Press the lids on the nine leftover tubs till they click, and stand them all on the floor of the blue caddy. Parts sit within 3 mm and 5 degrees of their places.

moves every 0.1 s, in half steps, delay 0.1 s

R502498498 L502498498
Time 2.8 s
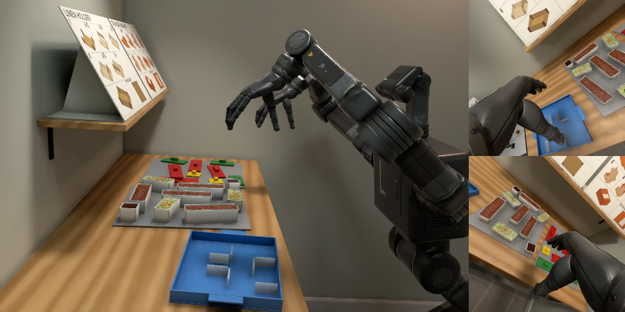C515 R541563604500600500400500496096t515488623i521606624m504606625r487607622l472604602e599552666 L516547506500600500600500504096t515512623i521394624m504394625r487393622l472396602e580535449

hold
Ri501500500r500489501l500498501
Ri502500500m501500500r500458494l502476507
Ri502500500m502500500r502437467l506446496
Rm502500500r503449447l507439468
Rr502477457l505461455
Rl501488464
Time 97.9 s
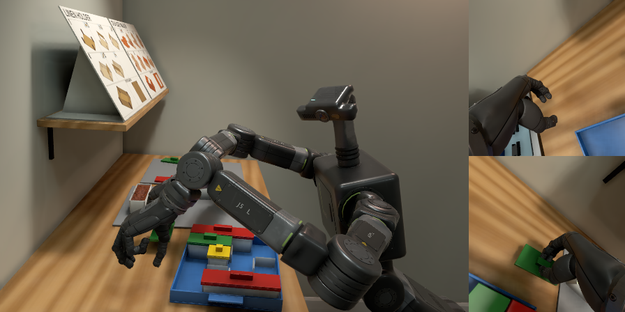C515 R461618500500600501400500501011t515534624i524559626m507560625r490543556l478542551e509574576 L463604433500600500600500504036t515478625i524428625m506428625r490460566l479461559e554587406

R501516498
R503506503
hold
hold
hold
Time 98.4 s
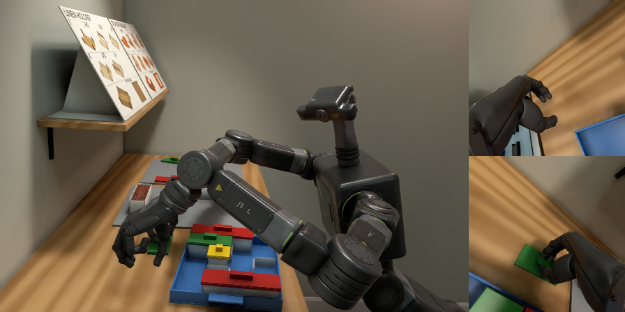C515 R461624498500600500400500500011t515534624i524559626m507560625r490543556l478542551e509577575 L463604433500600500600500503036t515478625i524428625m506428625r490460566l479461559e554587406

hold
R502496504 L502496504
R500496506 L500494506
hold
R502498504
hold
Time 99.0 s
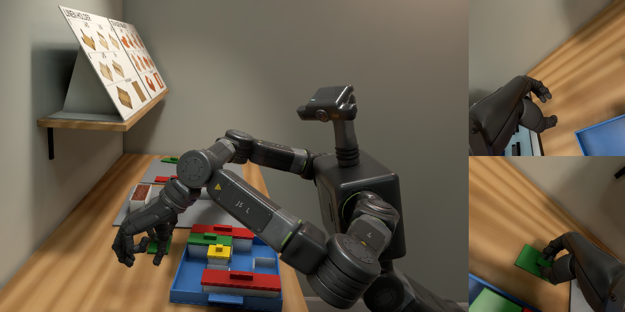C515 R461624498500600500400500500011t515534624i524559626m507560625r490543556l478542551e509577575 L463604433500600500600500504036t515478625i524428625m506428625r490460566l479461559e553587406

hold
Rt501511497i499494498m499495498
R503496503t500501500i500499500m500499500
Rt500499500i500501500m500501500
R503490503t500499500i500502500m500502500
R502472504t500499500i500502500m500502500
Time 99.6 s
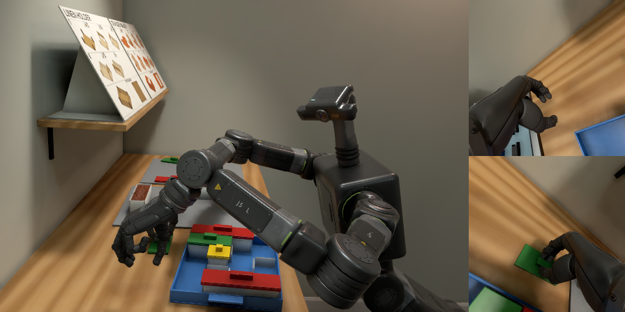C515 R461624498500600500400500500014t515532625i524560626m507561626r490543556l478542551e509577575 L463604433500600500600500503036t515478625i524428625m506428625r490460566l479461559e553587406

R501452511t500498500i500503500m500503500e507472504
R500438537t500493500i500508500m500507500r500499502l500499501
R498436565t500488500i500512500m500512500r500500504l500500503 L503498505
R496454592t500484500i500516500m500516500r500499504l500499504 L502502525
R496478608t500483500i499517500m500517500r500497505l501497504 L500506548
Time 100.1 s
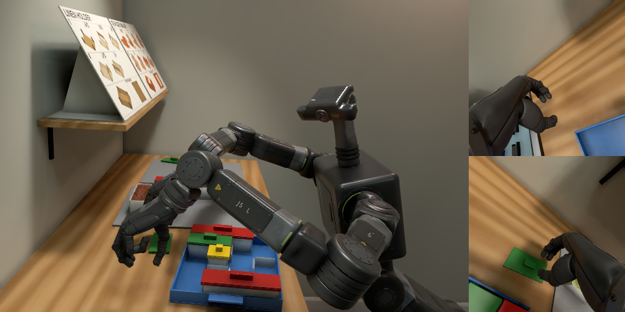C515 R460612505499600500400499500029t514525625i524569626m506569626r490542558l478541552e509571582 L463604433500600500600500504036t515478625i524428625m506428625r490460566l479461559e553587406

R496494614t501485499i499514499m500514499r500497504l501498505e505500606 L498514575
R497498612498498499500r500499504 L497518594e471496517
R496496611m500504500r500501503 L498520605
R496496611t500498500r500500502l500500501 L498518605
R497498612l500500501 L498522605
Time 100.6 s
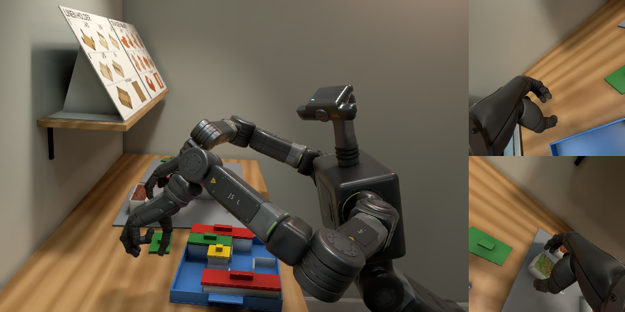C515 R459610533500600499400500499067t515506624i523588625m507588625r490540565l479539559e511571608 L462608452500600500600500503036t515478625i524428625m506428625r490460566l479461559e547587410

R496500611r500500501 L497522606
R496498611e535512584 L498522608e448498544
R496498611500498500500e541510581 L498520608500500503500e448494550
R497496612 L498518605
R497498612 L498518602
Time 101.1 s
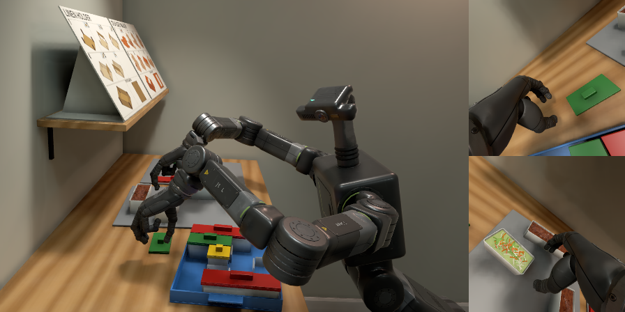C515 R457610561500600499400500499068t515505624i523588625m507589625r490540566l478539560e520575631 L461614480500600500600500504036t515478625i524428625m506428625r490460566l479461559e534586420

R497500612 L498518584
R496498611 L498512560
R496496611e549516554 L502504531
R497496609e548514548
R497496609502498501500e550510544
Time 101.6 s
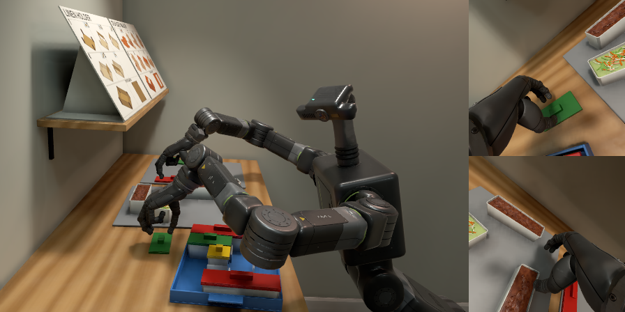C515 R456610590500600499400500498068t515505624i523588625m507589625r490540566l478539560e533580649 L460618499499600500600501504036t515478625i524428625m506428625r490460566l479461559e524587432

R495500608
R495506608
R496516601 L501500499
R496526577
R498530551
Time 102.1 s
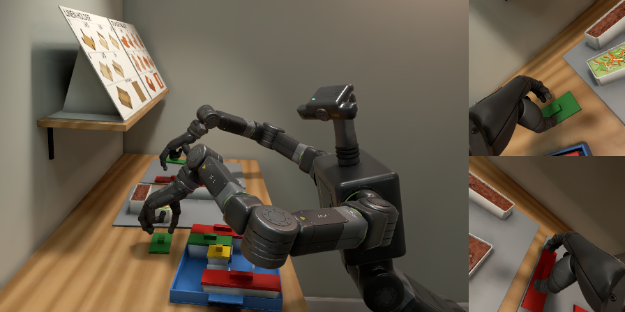C515 R454612618500600499400500497068t515505624i523588625m507589625r490540566l478539560e545584659 L460618499499600500600501504036t515478625i524428625m506428625r490460566l479461559e524587432

R501520523
hold
hold
hold
L501498498
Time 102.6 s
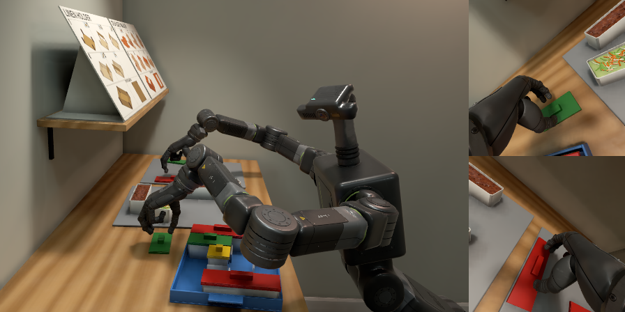C515 R454616625499600500400499497068t515505624i523588625m507589625r490540566l478539560e547587661 L460618499499600500600501504036t515478625i524428625m506428625r490460566l479461559e524587432

hold
R501496496
R501496493 L501498496
hold
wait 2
R504508498501500498500t500505500i500495500m500496500 L504510498500496500500t500495500i500504500m500504500
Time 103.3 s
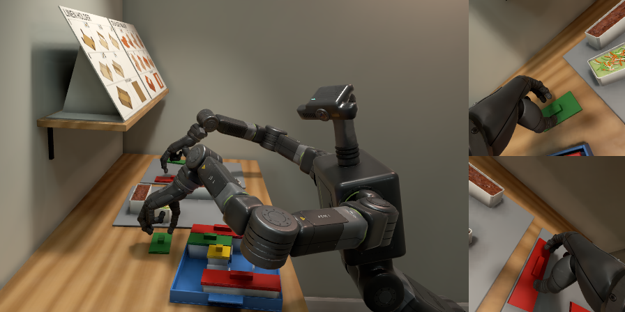C515 R454616625499600500400499497068t515505624i523588625m507589625r490540566l478539560e547587660 L460618498499600500600501504036t515478625i524428625m506428625r490460566l479461559e524587431

R503520497t500506500i500494500m500495500 L506522500500494500500t500494500m500505500
R503526497i500494500m500495500 L506526500i500504500m500505500
R503520497t500505500i500495500m500495500 L503520500501498498500t499495500i500504500m500505500
R504510498t500504500i500495500m500495500 L503512497t499495500i500504500m500505500
Rt500504500i500495500m500495500 Lt500495500i500504500m500505500
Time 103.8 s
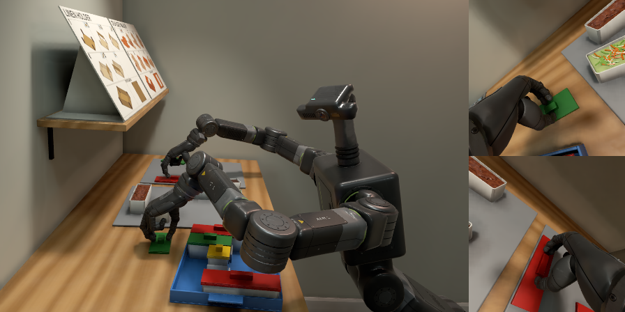C515 R454621624500600500400500497054t515512624i523580625m507582625r490540566l478539560e547588661 L461623498500600500600500507022t515471625i524433625m506435625r490460566l479461559e524589431

Rt500504500i500495500m500495500 Lt500495500i500504500m500505500
Rt500504500i500495500m500495500 L501498498t500495500i500504500m500505500
Rt500504500i500496500m500495500 Lt500499500i500504500m500501500
Rt500499500i500501500m500495500 Li500504500
Rt500503500i500499500m500498500 Lt500497499i500501500m500502499
Rt501512498i500495499m500496498r500500498l501500498 Lt501489497i499502499m500505498r500500499
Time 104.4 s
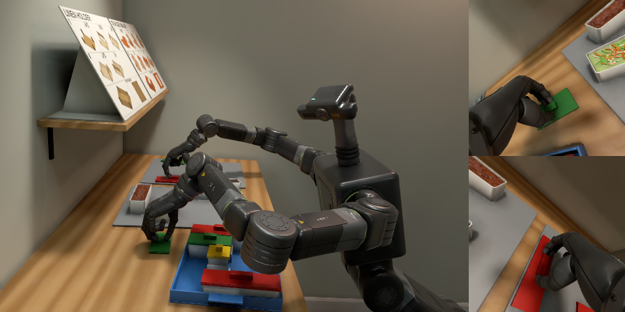C515 R454621625500600500400500497046t515514624i523576625m507575626r490540566l478539560e547588661 L461624498500600500600500507014t515468625i524440626m506439626r490460566l479461559e524589431

Rt501521497i499491499m500493498r500500497 Lt502481494i499506498m499509497r500500497l500500497
R501494498t501522496i499491498m499491497r500500497l501500497 L503494500t502477492i498509497m499511496l501500497
R501482498i499489498m499489497r500500497 L508478507t502479492m499511495r500500497e496482507
R501468498r500500497l501500497e495484496 L514456518i498510496r500500497l501499498
R503460497r500500497e494482495 L525432530r500500497l500500498
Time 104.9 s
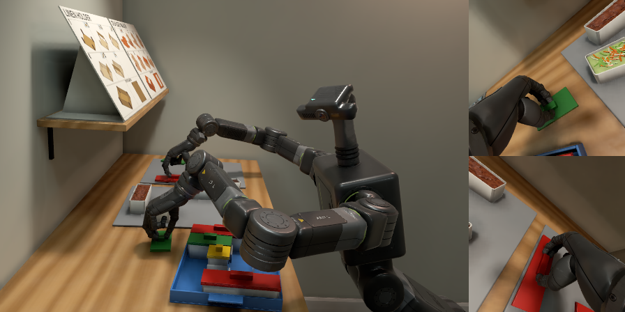C515 R454620625500600500400500497043t515517624i523574625m506575625r490540562l479539556e547588661 L461621499500600500600500507011t516465624i523439625m506440626r490460563l479461556e524588432

R501460498t502521496r500500497l500500498 L532418542r500500497l500500498
R503476497r500501497l500500498 L545424558t501480493r500500497l500500498
L554442572500502500500
Rr500501498l500501498 L559468581r500499498l500499498
L561486585e478474561
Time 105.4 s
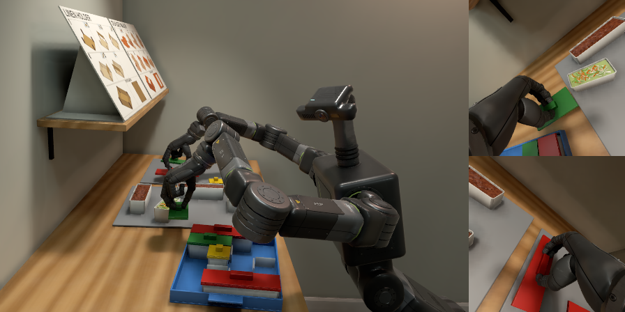C515 R454614624500600500400500497043t515517624i524574625m506574625r490541558l479539553e547585660 L472605514500600500600500506011t515465625i523440625m506440625r491460559l479460553e520578440

L564494588500502500500
Rr500501499l500501499 L566496588i499509497r499499499l500499499
L566496588500502500500e491458574
L565496589500502500500e502438574
Rr499501499l500501499 L565496587500502500500r500499499e509436580
